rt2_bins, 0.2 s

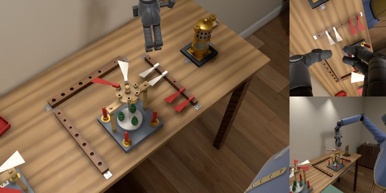R 700 -127 1074, -11 4 -99, -78 62 11, 27, tips 0 -26 158, 15 23 161, -15 23 160. Base. Camera 193 506 1972, 35 -42 -84, -76 -64 0

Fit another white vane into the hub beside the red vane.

0 132 102 103 128 128 155 211 128 128 128 128 128 128 128 128 128 128 128 128
